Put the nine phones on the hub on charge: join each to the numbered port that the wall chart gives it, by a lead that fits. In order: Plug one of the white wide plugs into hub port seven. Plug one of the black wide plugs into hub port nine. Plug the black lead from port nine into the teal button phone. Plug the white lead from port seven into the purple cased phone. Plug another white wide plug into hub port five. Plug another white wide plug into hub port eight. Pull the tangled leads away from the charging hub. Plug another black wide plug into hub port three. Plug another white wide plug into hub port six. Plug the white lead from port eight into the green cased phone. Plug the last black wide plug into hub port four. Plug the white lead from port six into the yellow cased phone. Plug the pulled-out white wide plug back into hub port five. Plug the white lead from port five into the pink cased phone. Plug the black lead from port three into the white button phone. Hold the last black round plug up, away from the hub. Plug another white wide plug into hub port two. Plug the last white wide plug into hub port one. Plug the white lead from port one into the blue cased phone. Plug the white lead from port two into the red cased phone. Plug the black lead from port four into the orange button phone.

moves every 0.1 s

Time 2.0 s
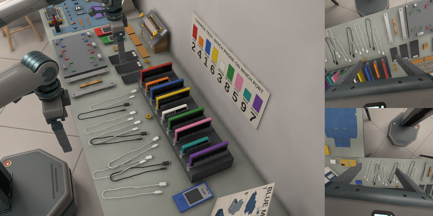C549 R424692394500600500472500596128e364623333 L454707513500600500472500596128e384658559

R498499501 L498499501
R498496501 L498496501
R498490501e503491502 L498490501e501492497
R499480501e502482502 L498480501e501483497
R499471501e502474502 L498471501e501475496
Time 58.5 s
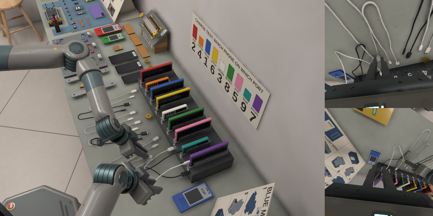C549 R495730367541585533438500578025e433668267 L482774425548587513475500597014e413692490

L495513499
L496507503
L496503509500500499500
L495501512
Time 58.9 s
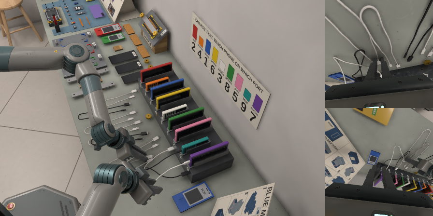C549 R495730367541585533438500578025e433668267 L481778425552584513475500597014e412695490

L495499512
L497495507
L500491502500500500510
L503487499
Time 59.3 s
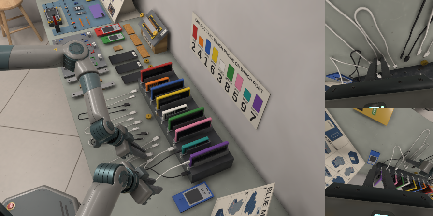C549 R495730367541585533438500578025e433668267 L480777428552584513475500597016e411694493

L506485500
L507486502
L506490503
L504494502
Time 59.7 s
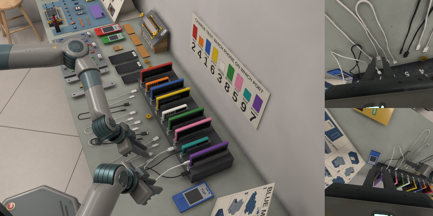C549 R495730367541585533438500578025e433668267 L483773428552584513475500597024e412692493

hold
hold
hold
L502504501500497501500
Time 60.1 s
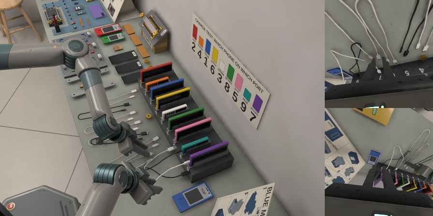C549 R495730367541585533438500578025e433668267 L483773428552584513475500597024e412691493

L504508501500494502500
L505512501500493502500
L503512501500494501500
L501511501
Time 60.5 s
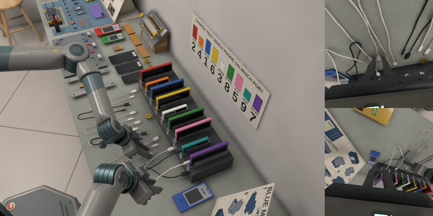C549 R495730367541585533438500578025e433668267 L485777429549585517468499595024e413693489

L500508501
hold
hold
L499500500
L499500500500500500476
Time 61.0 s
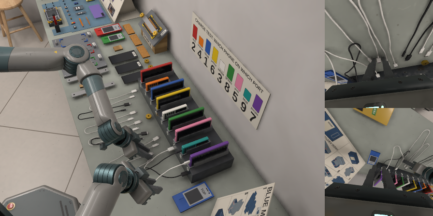C549 R495730367541585533438500578025e433668267 L485778429549585517468500595024e413695488

hold
hold
hold
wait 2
L498493501
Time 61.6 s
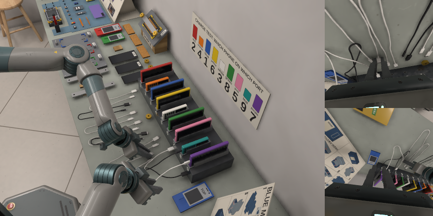C549 R495730367541585533438500578025e433668267 L485778429549585517468500595015e413695488

L498485502
L498473504
L495465508500499500500
L490465519500498500500
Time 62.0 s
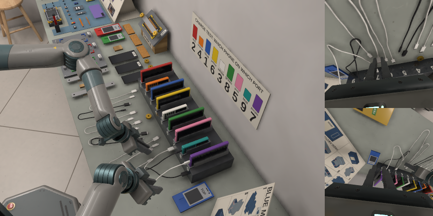C549 R495730367541585533438500578025e433668267 L485770430549585517467500594015e413691490

L485469531500497500500
L482480545500497499500
L483490552500496499500
L491501554500496499500
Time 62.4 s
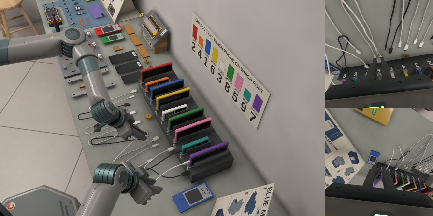C549 R495730367541585533438500578025e433668267 L480764444550585519464500593015e409685502

L501508550500495499500
L511517538
L517523526
L521521516
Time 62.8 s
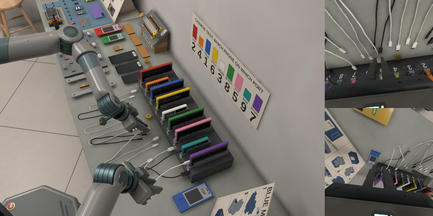C549 R495730367541585533438500578025e433668266 L484770456549585521460500592015e405687510

L522513512
L519506510
L514502508
hold
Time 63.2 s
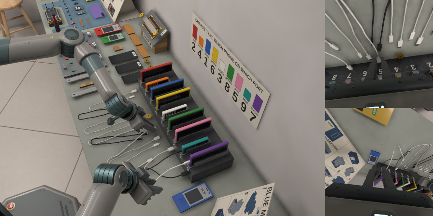C549 R495730367541585533438500578025e433668266 L490773460549584521460500592015e405689508

L503499502
hold
hold
hold
L502499502
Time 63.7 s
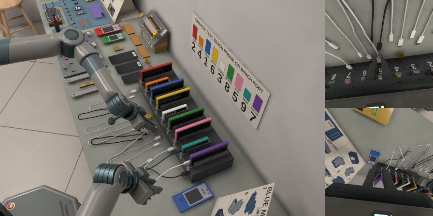C549 R495730367541585533438500578025e433668266 L491773460549584521460500592015e405689508

L506499503501500500500
L507499503
L506499503
L505499503
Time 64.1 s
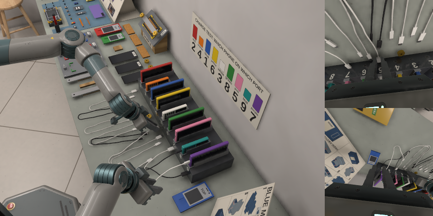C549 R495730367541585533438500578025e433668267 L493773461549584522460499592015e406689506

L504499503
L504499503
L504499503
L505498503
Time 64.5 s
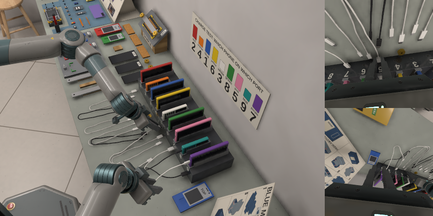C549 R494730367541585533438500578025e433668267 L495773461549584522460499592015e406689506

L507498504
L509498505
L511498505
hold
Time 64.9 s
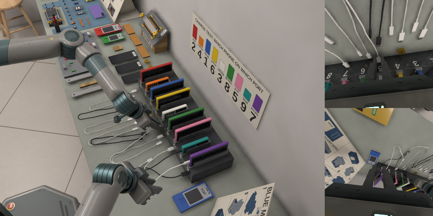C549 R494730367541585533438500578025e433668267 L496773462548585522460499592015e407689505

hold
L502499502
L500499501
L498499500
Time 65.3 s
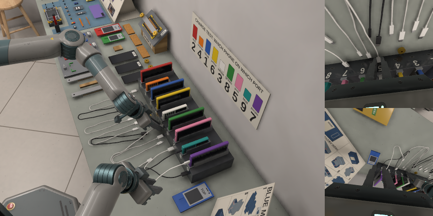C549 R495730367541585533438500578025e433668267 L496773462548585522460499592015e407689505

hold
L498499499
hold
hold
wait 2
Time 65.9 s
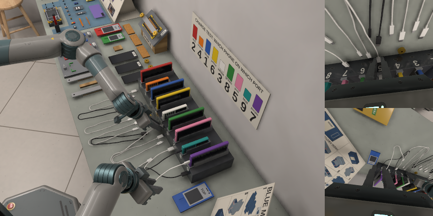C549 R495730367541585533438500578025e433668266 L496773462549584522460499592015e407689505

L499499500499500500511
hold
hold
hold
